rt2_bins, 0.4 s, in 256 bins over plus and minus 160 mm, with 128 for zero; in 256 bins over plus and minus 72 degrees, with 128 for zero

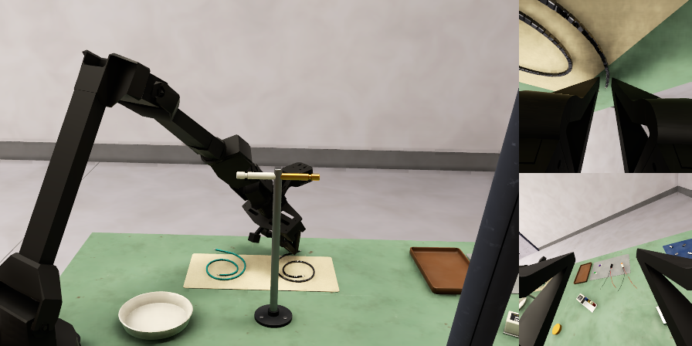R 255 -495 327, 91 36 -21, 27 -89 -37, 66. L 527 196 16, 38 -42 -82, 74 68 0, 13. Camera -438 110 487, 94 15 -31, 16 -99 2

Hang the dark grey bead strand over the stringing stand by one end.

0 128 128 128 128 128 128 0 129 127 127 127 127 128 249
